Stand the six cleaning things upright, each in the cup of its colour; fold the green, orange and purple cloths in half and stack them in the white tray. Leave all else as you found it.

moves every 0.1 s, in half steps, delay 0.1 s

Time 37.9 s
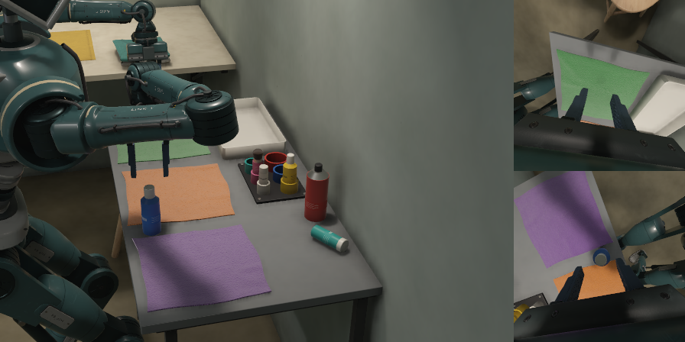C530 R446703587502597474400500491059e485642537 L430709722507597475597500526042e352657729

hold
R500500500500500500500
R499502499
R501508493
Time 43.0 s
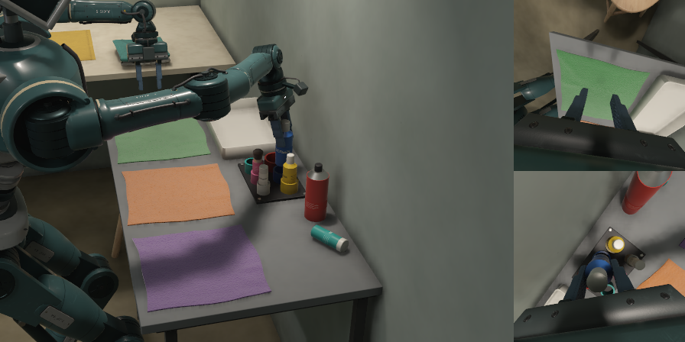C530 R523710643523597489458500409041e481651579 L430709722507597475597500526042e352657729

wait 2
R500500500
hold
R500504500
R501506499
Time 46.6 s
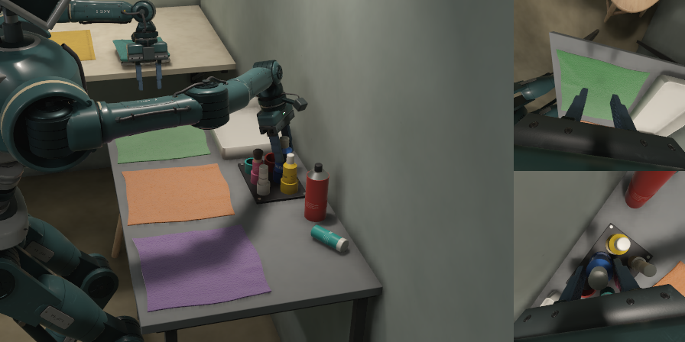C530 R523718643523597489458499409051e480656580 L430709722507597475597500526042e352657729

R511422474500490500500
R524436446500480500500
R536456421501470501500
R540470411501466501500
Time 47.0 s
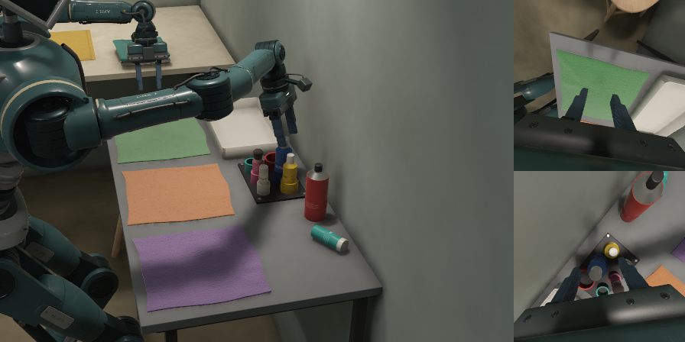C530 R525705639524597490463500407068e483648573 L430709723507597475597500526042e352657729

R540480408500466500500
R540482408499464501500
R540484411499466501500
R539486416500468500500
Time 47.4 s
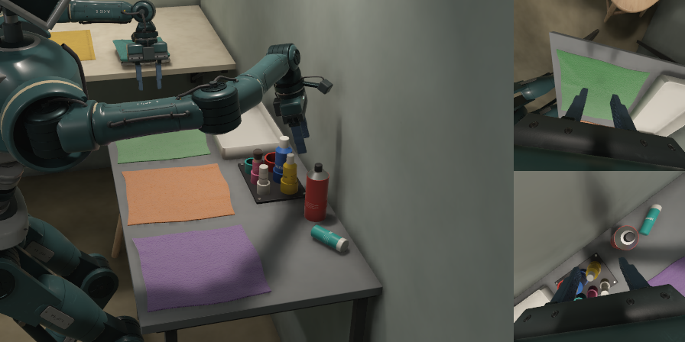C530 R534699618525597497489500401069e487645552 L430709722507597475597500526042e352657729

R528496436500474500500
R516508460499484501500
R507514484
R503508494
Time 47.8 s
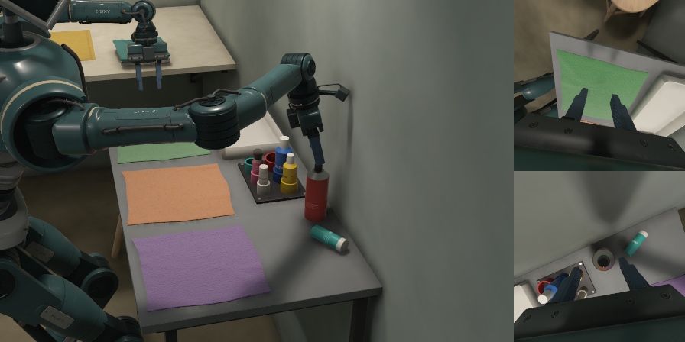C530 R540697605526597502507500400069e486646539 L430709722507597475597500526042e352657729

R501502499500500500500
hold
R500500500
R501506499
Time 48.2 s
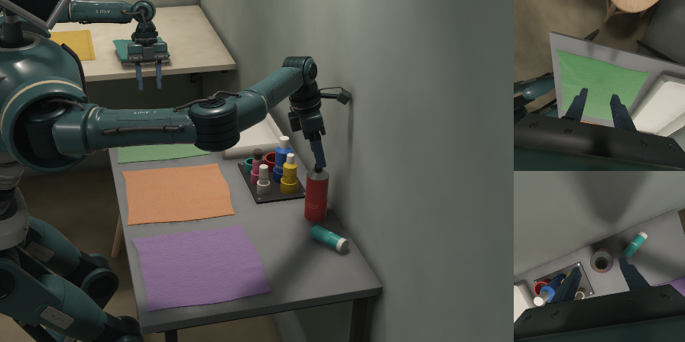C530 R541698604525597502509500400069e486646539 L430709722507597475597500526042e352657729

R504514496501500499500
R506530497
R504546498
R501554499
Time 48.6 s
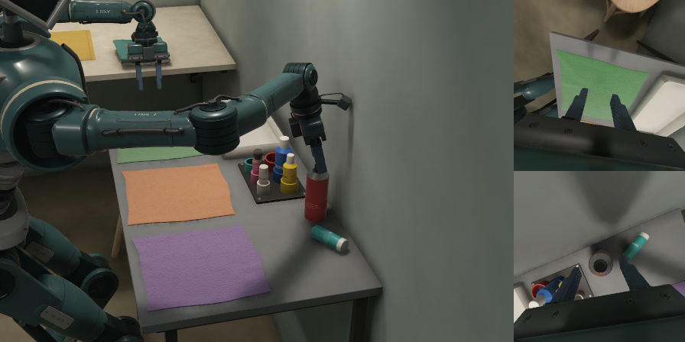C530 R542703604526597503509500400069e486648538 L430709722507597475597500526042e352657729

R500554500
R500546500
R500532500
R500518500
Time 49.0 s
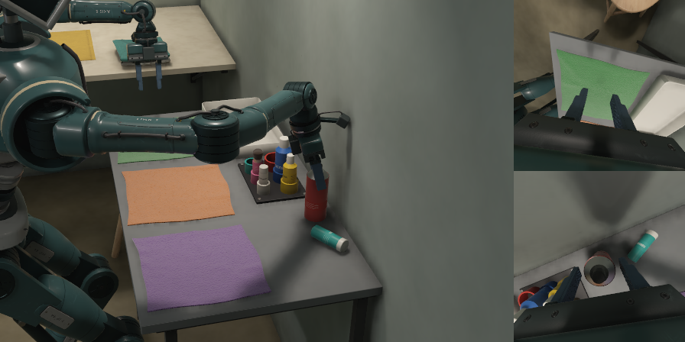C530 R542712603526597503509500400069e487653539 L430709722507597475597500526042e352657729

hold
hold
R500498500499500499471
hold
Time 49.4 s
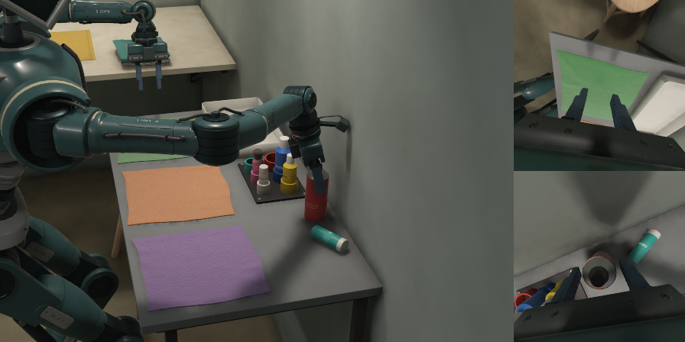C530 R542715603526597503509500400068e487654539 L430709722507597475597500526042e352657729

R500500500
hold
hold
hold
R500488500
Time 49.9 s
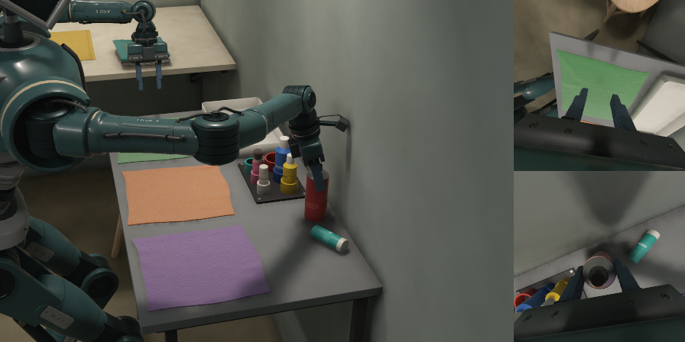C530 R542715603526596502509500400051e487654539 L430709722507597475597500526042e352657729

R500470500
R501436501
R500412500
R500398500
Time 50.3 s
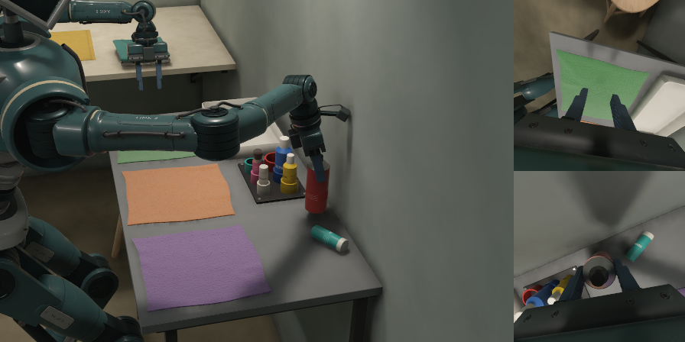C530 R542706603526596502509500400051e486651539 L430709722507597475597500526042e352657729

R499396504
R493398516
R487410534500498500500
R475442561500494500500
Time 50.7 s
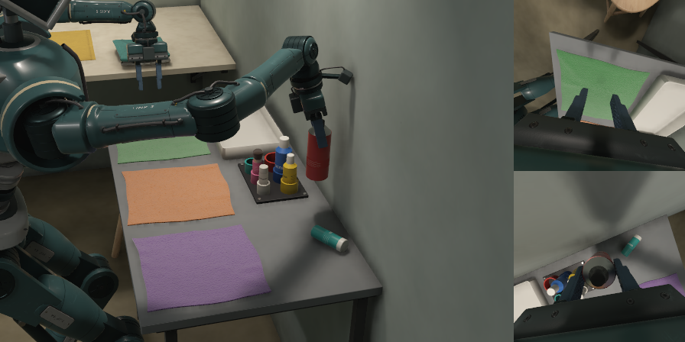C530 R541685605526596502509500400051e486642540 L430709722507597475597500526042e352657729

R467476584500492500500
R461494599500492500500
R462498601500492500500
R460498600501490499500
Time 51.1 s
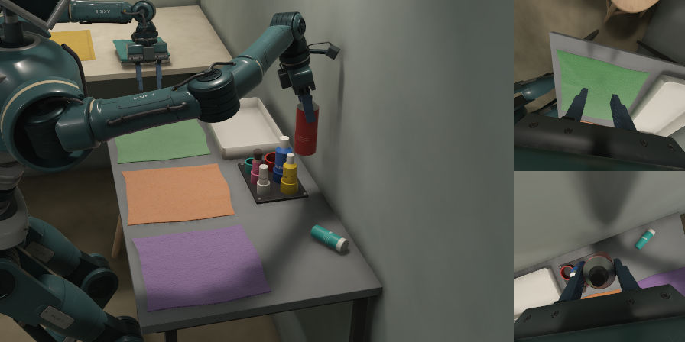C530 R535680620526597503514500401051e485638552 L430709722507597475597500526042e352657729

R461498599501490499500
R461498599500492500500
R461500599500492500500
R463508591500492500500
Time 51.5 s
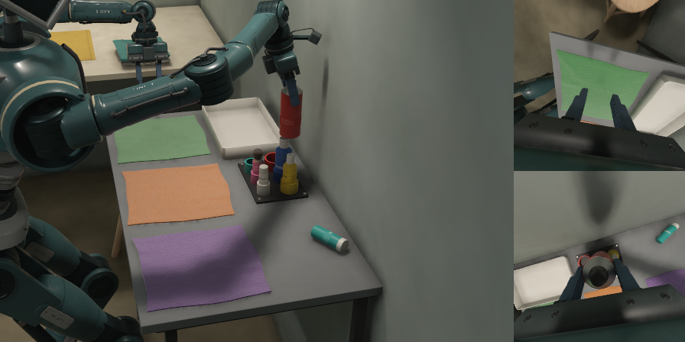C530 R525679644525597505521500402051e482638570 L430709722507597475597500526042e352657729

R468518577501492499500
R480534550
R491546527500498500500
R496554510501498501500
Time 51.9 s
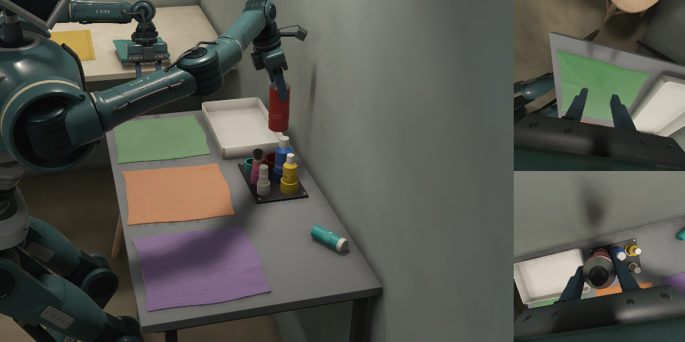C530 R520685658525596506525500403051e477640584 L430709722507597475597500526042e352657729

R497558503
R501558499
R500556500
R500548500
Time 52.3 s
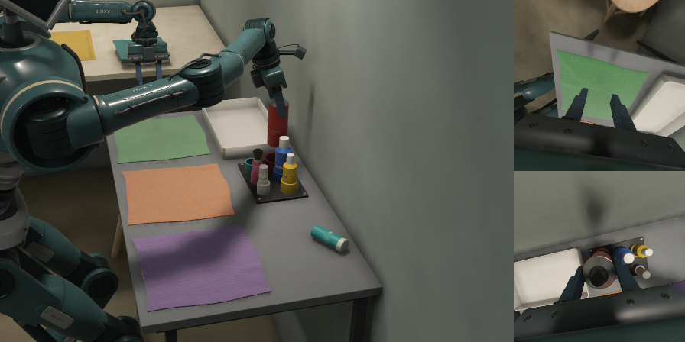C530 R519697658525597507526501403051e478646584 L430709722507597475597500526042e352657729

R500534500
R501518499
hold
hold
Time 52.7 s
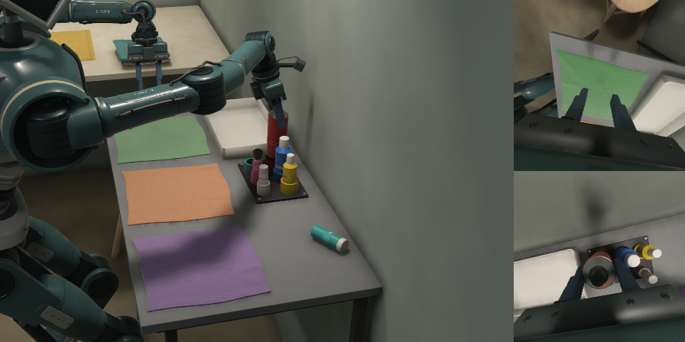C530 R520703659525597507526501403051e478650584 L430709722507597475597500526042e352657729

hold
R499502499
R497506497
R497510497
R497510497
R499510499
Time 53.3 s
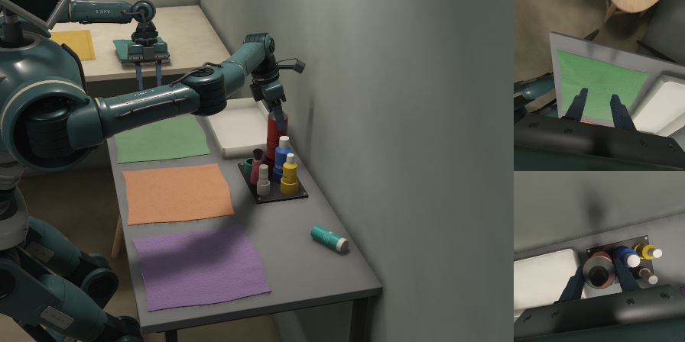C530 R519705658525597507526501403051e479650583 L430709722507597475597500526042e352657729

R500512500
R500512500
R499510501
R500510500
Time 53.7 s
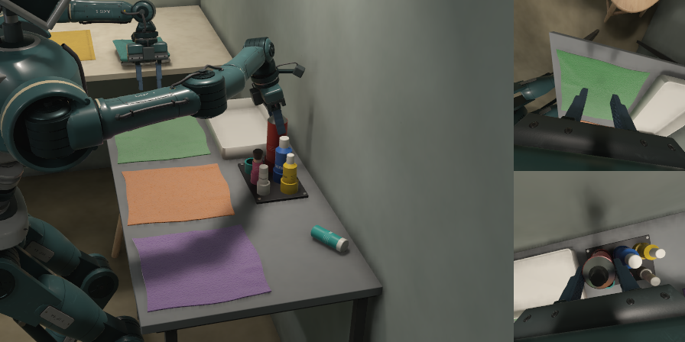C530 R519707658525597507526501403051e479651583 L430709722507597475597500526042e352657729

R500510500
R500512500
R500512500
R500512500
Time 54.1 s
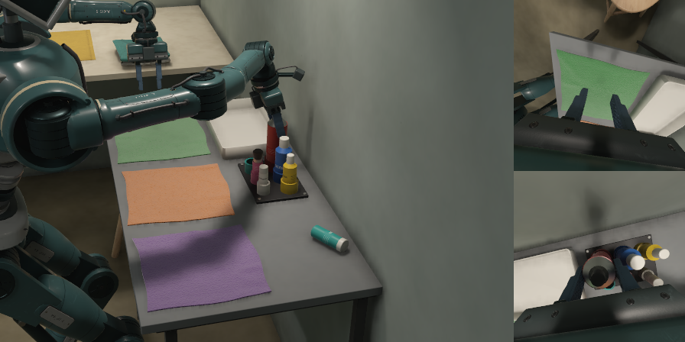C530 R519710658525597507526501403051e479653583 L430709722507597475597500526042e352657729

R499510499
R499510499
R500510500
R500510500
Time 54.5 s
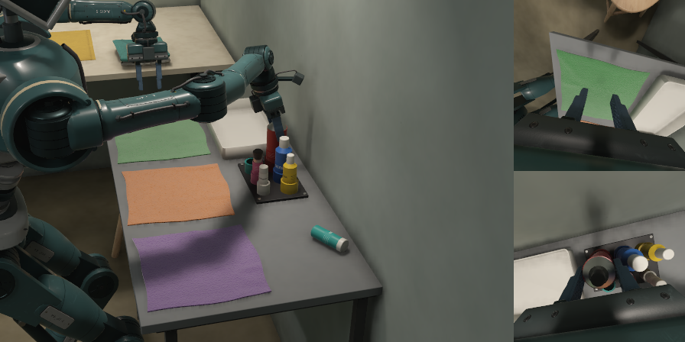C530 R519712658525597507525501403051e479654583 L430709722507597475597500526042e352657729

R499508501
hold
R500500500
hold
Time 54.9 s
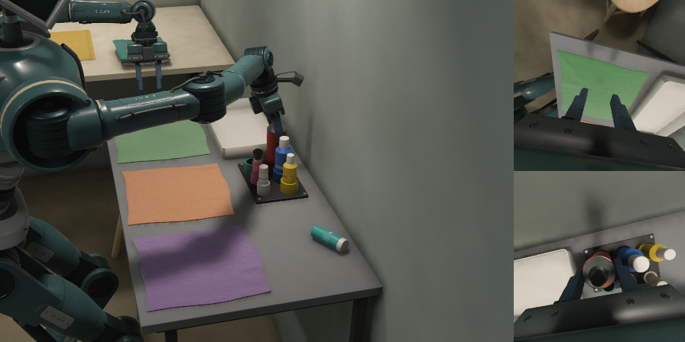C530 R519713658525596507525500403051e479654583 L430709722507597475597500526042e352657729

hold
hold
hold
hold
R500500500500500500514
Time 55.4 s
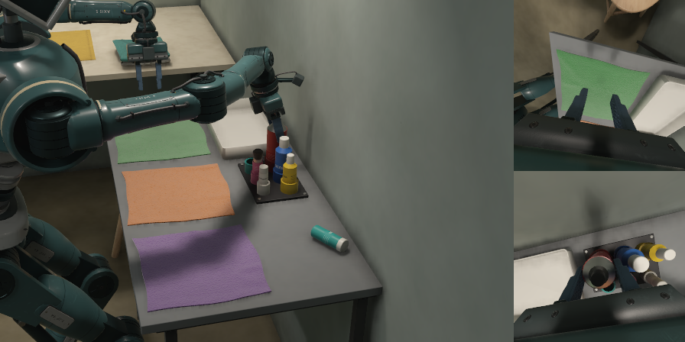C530 R519713658525597507526501403051e479654583 L430709722507597475597500526042e352657729

R500500500500500500510
hold
hold
R500494500
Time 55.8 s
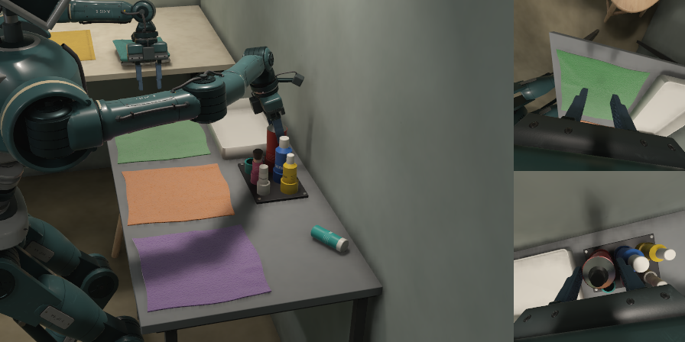C530 R519713658525597507526501403061e479654583 L430709722507597475597500526042e352657729

R500482500
R500460500
R501434499
R505430483500506497491
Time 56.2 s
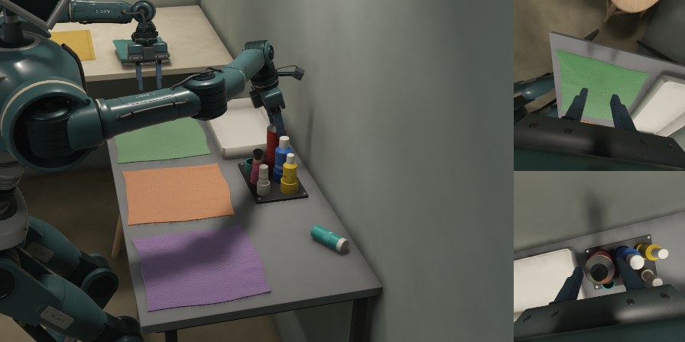C530 R519707658525597507526501403061e479652583 L430709722507597475597500526042e352657729

R516448452501518493500
R524480423501526490500
R529510409501530487500
R530524404500530486500
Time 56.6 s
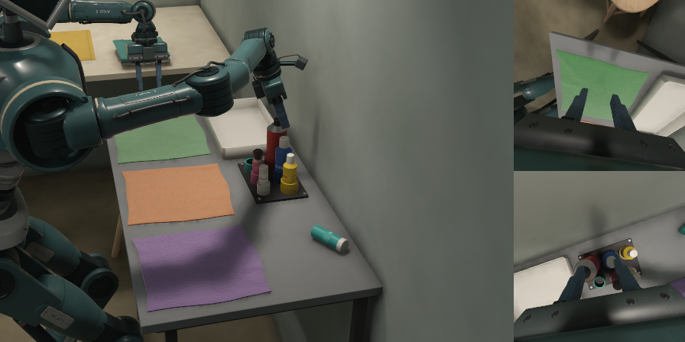C530 R523698647531595504513500401052e482646574 L430709722507597475597500526042e352657729

R530530402500532486500
R529532400500532486500
R529532403498532487500
R529530400497532486500
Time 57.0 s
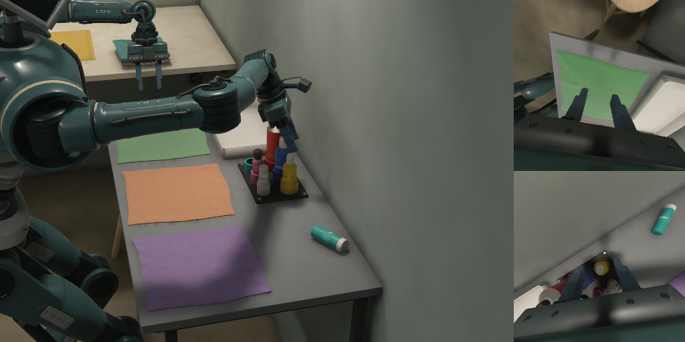C530 R529705626541591496490500401052e486647557 L430709722507597475597500526042e352657729

R527528402497530486500
R529530400495530487500
R529530400495532487500
R527530402494532486500
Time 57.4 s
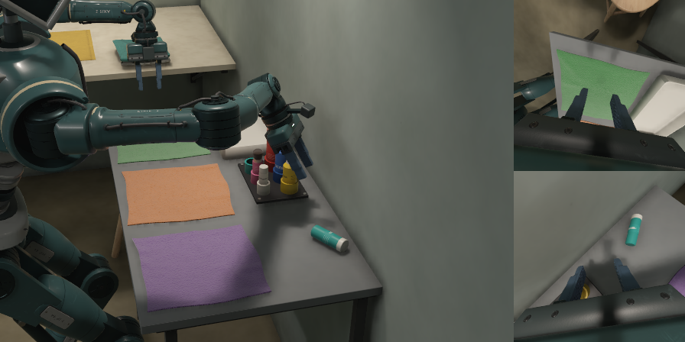C530 R535710608547587486470500404052e487649544 L430709722507597475597500526042e352657729

R526528400493532487500
R524532405491530489500
R523538415493528490500
R517542433494520492500
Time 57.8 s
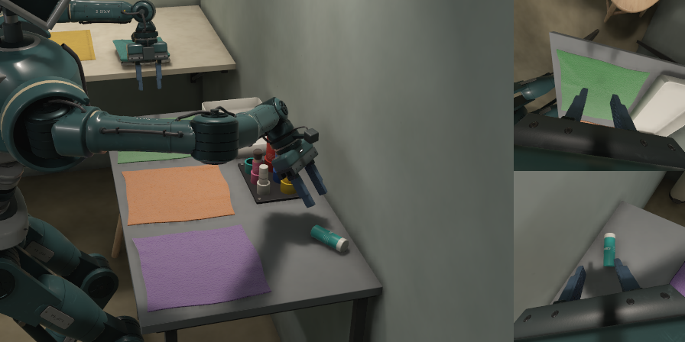C530 R540716588550582471450500414052e486652536 L430709722507597475597500526042e352657729

R509536464497510494500
R503526489
R501512499500502500500
R500502500
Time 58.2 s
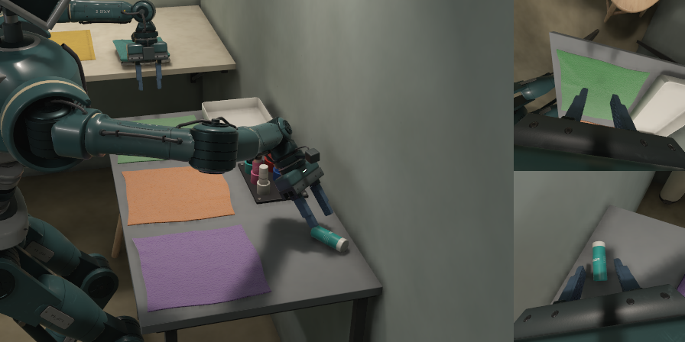C530 R543724579550579464441500419052e486655533 L430709722507597475597500526042e352657729

R500498500500500500500
hold
R501504501
R503514503
R506528503
